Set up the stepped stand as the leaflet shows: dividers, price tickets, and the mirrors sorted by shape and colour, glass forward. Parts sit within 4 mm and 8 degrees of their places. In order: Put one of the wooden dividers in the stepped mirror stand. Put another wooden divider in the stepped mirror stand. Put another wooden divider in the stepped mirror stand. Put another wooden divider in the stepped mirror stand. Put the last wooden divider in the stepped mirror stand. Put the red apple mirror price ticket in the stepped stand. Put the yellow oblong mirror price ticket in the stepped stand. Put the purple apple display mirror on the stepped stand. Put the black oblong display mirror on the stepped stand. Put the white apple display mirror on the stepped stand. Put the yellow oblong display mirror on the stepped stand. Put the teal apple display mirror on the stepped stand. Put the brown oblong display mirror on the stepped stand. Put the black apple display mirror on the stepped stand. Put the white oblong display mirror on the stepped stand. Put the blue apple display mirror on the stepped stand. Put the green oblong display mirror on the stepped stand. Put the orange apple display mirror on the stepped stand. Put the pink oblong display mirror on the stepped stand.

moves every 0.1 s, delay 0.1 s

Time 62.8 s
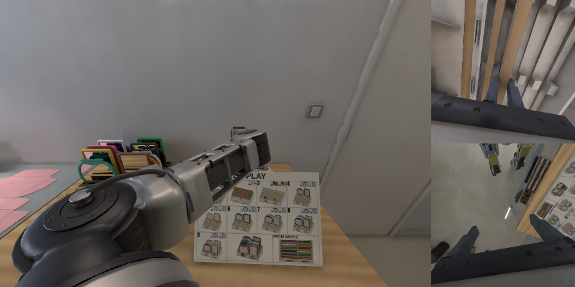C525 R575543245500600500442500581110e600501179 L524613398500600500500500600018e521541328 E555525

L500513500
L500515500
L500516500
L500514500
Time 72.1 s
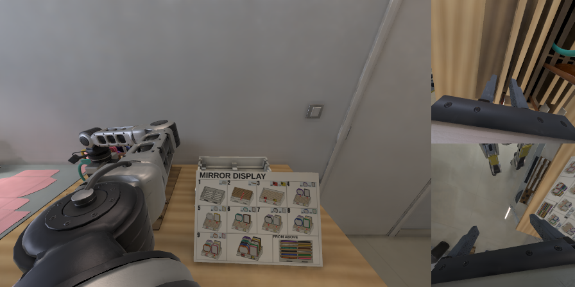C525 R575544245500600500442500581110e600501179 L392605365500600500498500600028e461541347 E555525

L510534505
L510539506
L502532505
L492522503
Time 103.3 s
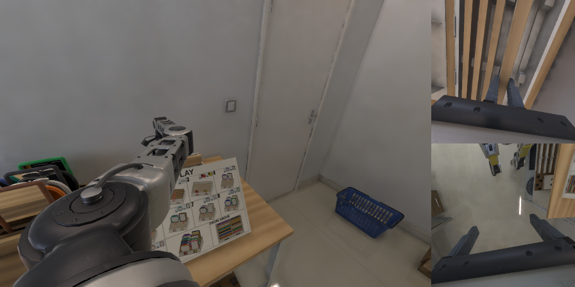C525 R575543245500600500442500581110e600501179 L435606408499600499457500590018e472545347 E555525

L499506500501500499500
L499507500
L500510500
L500513500
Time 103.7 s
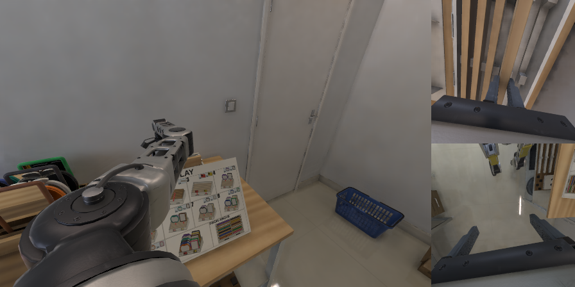C525 R575543245500600500442500581110e600501179 L435608408500600500457500590018e472546347 E555525

L500515500
L499515499
L499514499
L500513500
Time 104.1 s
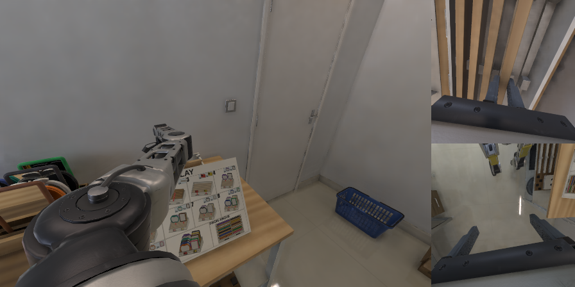C525 R575543245500600500442500581110e600501179 L435615408500600500457500590018e471550346 E555525

L500509500
L500506500
hold
hold
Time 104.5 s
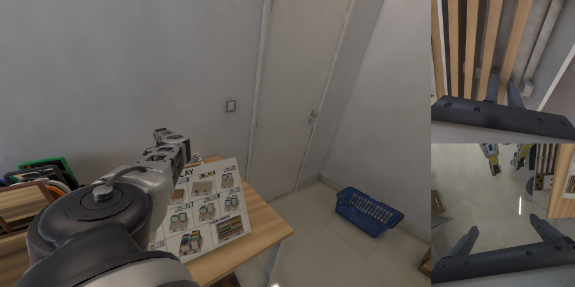C525 R575543245500600500442500581110e600501179 L434619408500600500457500590018e469552346 E555525

hold
hold
L500500500
hold
hold
L499500500500500500510
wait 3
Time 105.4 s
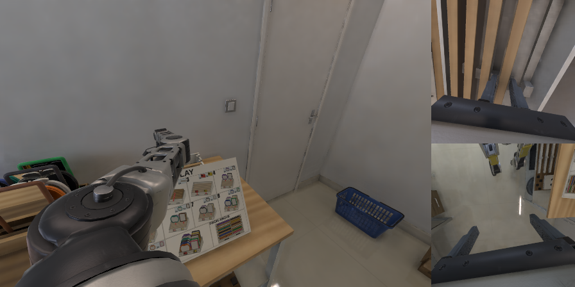C525 R575543245500600500442500581110e600501179 L434619408500600500457500590028e469552346 E555525

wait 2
L500492499
L500483498
L500479493
L499480486
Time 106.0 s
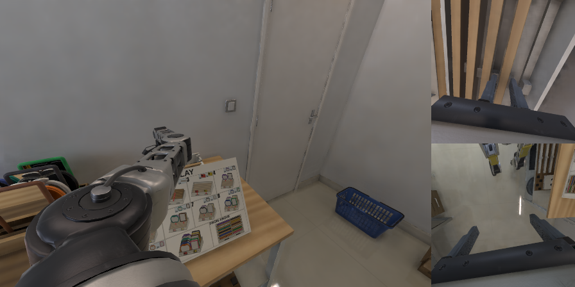C525 R575543245500600500442500581110e600501179 L434616408500600500457500590028e471550346 E555525

L497485475e530496498
L496491465
L496497463
L497502465
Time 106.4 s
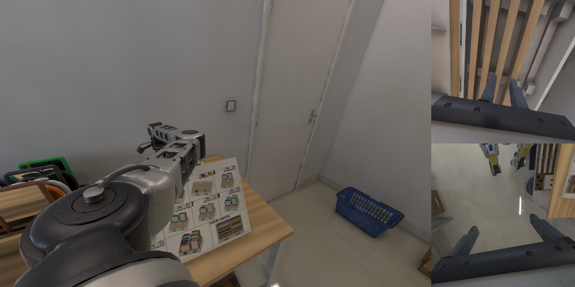C525 R575543245500600500442500581110e600501179 L433609398500600501457499590028e483548346 E555525

L497504471
L497504478
L498502488
hold
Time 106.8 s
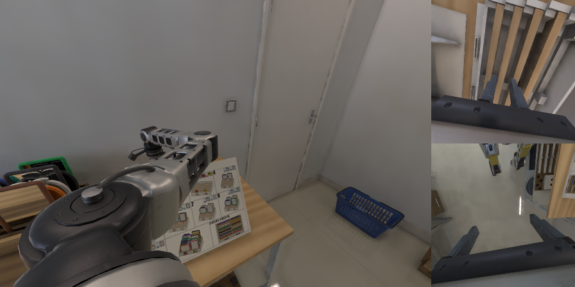C525 R575543245500600500442500581110e600501179 L432610386500600501457499590028e491548344 E555525

L500501500499500500500
hold
L500500500 B499500500
B492500503
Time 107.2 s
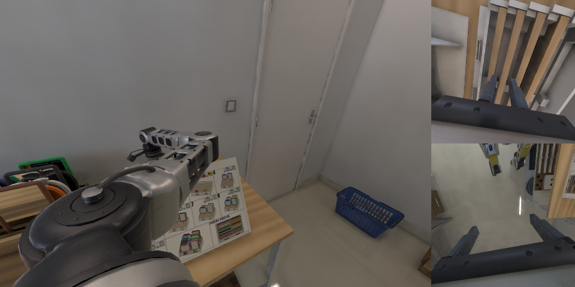C525 R575543245500600500442500581110e600501179 L432610384500600500457500590028e491548344 E555525

B480500509
B466500515
B454499519
B445499523
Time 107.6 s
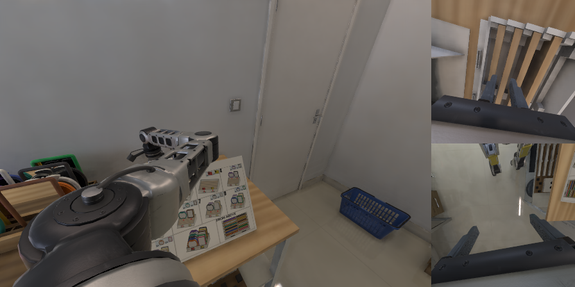C525 R575543245500600500441500581110e600501179 L432610384500600500457500590028e490548344 E555525

B440498526
L499500500 B439498527
B440499525
B446499523
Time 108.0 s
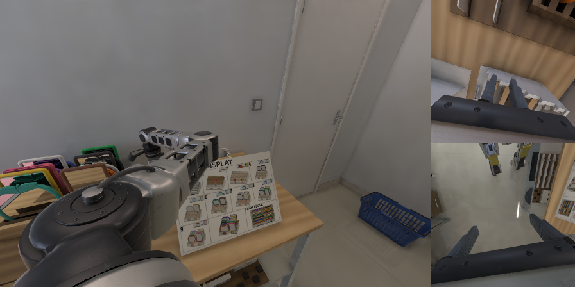C525 R575543245500600500442500581110e600501179 L432610385500600500457500590028e491548344 E555525

B455499519
B466499515
L503500501 B480500509
hold
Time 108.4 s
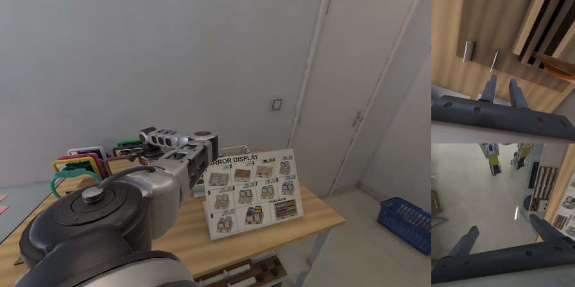C525 R575543245500600500442500581110e600501179 L432610385500600500457500590028e491548344 E555525

hold
hold
hold
hold
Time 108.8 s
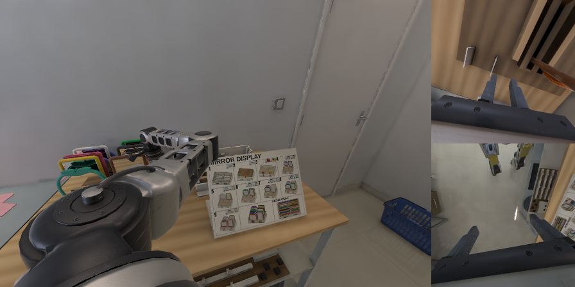C525 R575543245500600500442500581110e600501179 L432610385500600500457500590028e491548344 E555525

hold
hold
L492501496501501500500
L483503492503502501500
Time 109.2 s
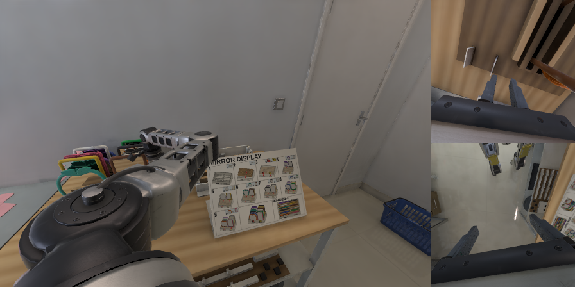C525 R575543245500600500442500581110e600501179 L432610385500600500457500590028e491548344 E555525

L473505487505503502500
L466506483507505502500
L462506481507506503500
L462505483507506503500
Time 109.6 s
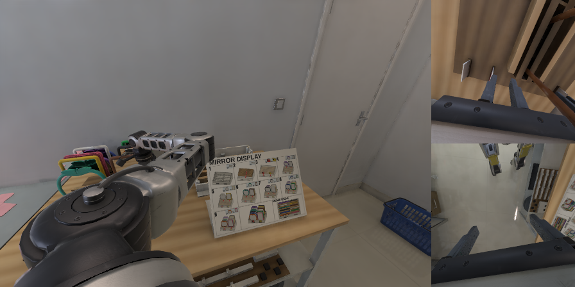C525 R575543245500600500442500581110e600501179 L422612379498600507462493592028e487549345 E555525

L466505488506505503500
L471504493505503502500
L479503497503502502500
L486502498502502501500
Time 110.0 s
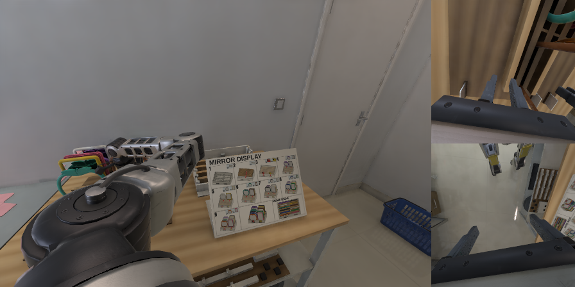C525 R575543245500600500442500581110e600501179 L407614374495599516469483594028e479549346 E555525

L493501500
L497500500
hold
hold
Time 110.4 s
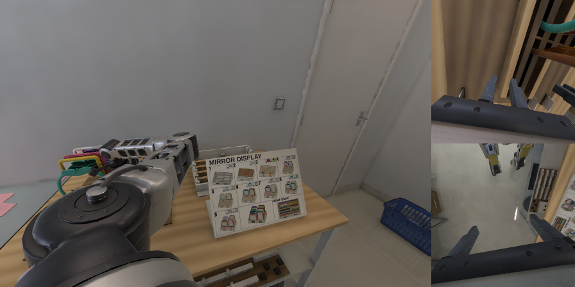C525 R575543245500600500442500581110e600501179 L403615373495598518471481594028e475550346 E555525

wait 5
L501500501
hold
hold
hold
L491504500
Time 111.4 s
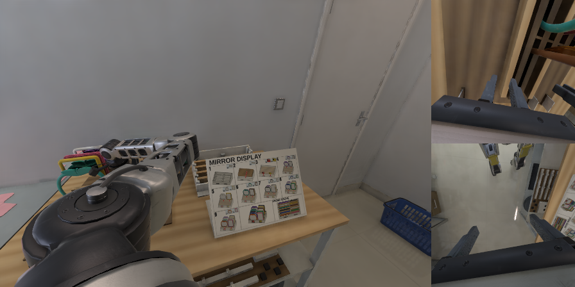C525 R575543245500600500442500581110e600501179 L403615374494598518471481594028e475550346 E555525

L481508501
L470512502
L463514502
L459515500e457507494
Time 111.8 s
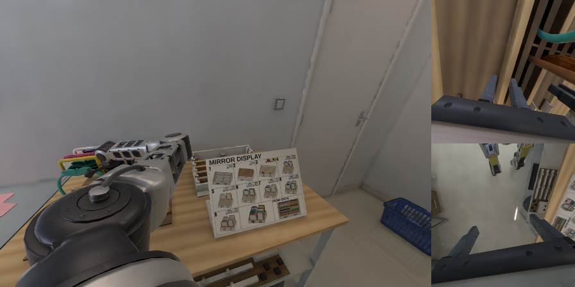C525 R575543245500600500442500581110e600501179 L396618374495598518471482594028e468550346 E555525

L460514498
L467512496
L476510496
L487511498
